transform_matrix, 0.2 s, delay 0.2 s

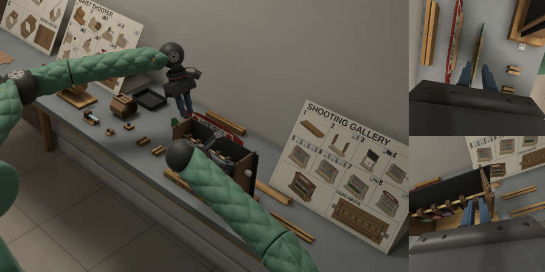R 761 -155 172, 81 -14 -56, -17 -99 0, 11. L 973 188 103, -2 -37 -93, -100 5 0, 24. Base. Camera -215 -821 1124, 64 50 -58, 64 -77 4
right matrix: 0.555 -0.166 0.815 0.761 -0.094 -0.986 -0.137 -0.155 0.826 0.000 -0.563 0.172; gripper: 0.011
left matrix: -0.050 -0.999 -0.018 0.973 -0.926 0.053 -0.373 0.188 0.374 -0.002 -0.928 0.103; gripper: 0.024
base: 0.000 0.000 0.000

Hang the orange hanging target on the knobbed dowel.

right matrix: 0.555 -0.166 0.815 0.768 -0.094 -0.986 -0.137 -0.156 0.826 -0.001 -0.563 0.172; gripper: 0.000
left matrix: -0.050 -0.999 -0.018 0.972 -0.927 0.053 -0.372 0.188 0.373 -0.002 -0.928 0.103
